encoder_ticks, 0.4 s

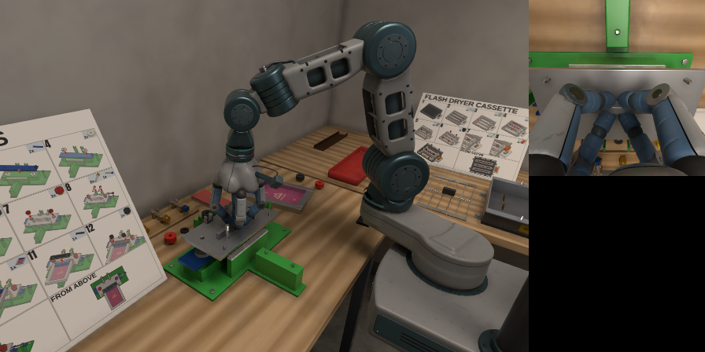R joints 18 -59 11 112 3 57 -6, 486 175 115, 3 -1 -100, 70 71 2, 12, tips 0 -15 156, 15 0 156, 0 16 156, -16 0 156. Torso joints 586. Base. Camera 78 683 551, 50 -75 -44, -82 -57 5
2250,1372,2169,3318,2078,2693,1984,12,0,-15,156,15,0,156,0,16,156,-16,0,156,586,0,0,2048

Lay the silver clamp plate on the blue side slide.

2250,1370,2174,3326,2079,2679,1985,0,0,9,141,-21,-3,129,0,-19,130,20,-3,129,586,0,0,2048
